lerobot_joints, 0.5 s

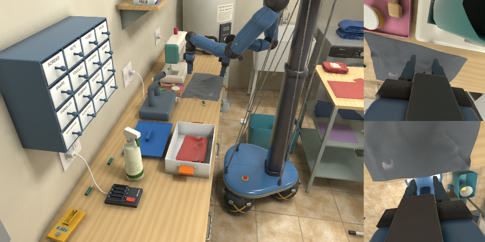R joints -36 -18 125 -6 -99 34, 313 -75 94, 17 0 -99, 0 -100 0, 44. L joints -33 29 68 0 -96 33, 529 -74 97, 2 0 -100, 0 -100 0, 44. Torso joints 830. Base. Camera 252 1697 884, 15 -82 -55, -98 -18 0
{"right_j1.pos": -35.9, "right_j2.pos": -17.5, "right_j3.pos": 124.5, "right_j4.pos": -5.9, "right_j5.pos": -99.2, "right_j6.pos": 34.4, "right_grip.pos": 47, "left_j1.pos": -33.1, "left_j2.pos": 29.4, "left_j3.pos": 68.2, "left_j4.pos": -0.5, "left_j5.pos": -96.4, "left_j6.pos": 33.3, "left_grip.pos": 47, "t1.pos": 829.7, "forward.pos": 0.0, "left.pos": 0.0, "turn_left.pos": 0.0}

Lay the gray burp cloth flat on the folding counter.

{"right_j1.pos": -37.5, "right_j2.pos": -16.6, "right_j3.pos": 111.3, "right_j4.pos": -6.3, "right_j5.pos": -86.9, "right_j6.pos": 38.8, "right_grip.pos": 47, "left_j1.pos": -32.9, "left_j2.pos": 29.4, "left_j3.pos": 54.7, "left_j4.pos": -0.5, "left_j5.pos": -83.3, "left_j6.pos": 31.7, "left_grip.pos": 47, "t1.pos": 829.7, "forward.pos": -0.1, "left.pos": -0.1, "turn_left.pos": 0.0}
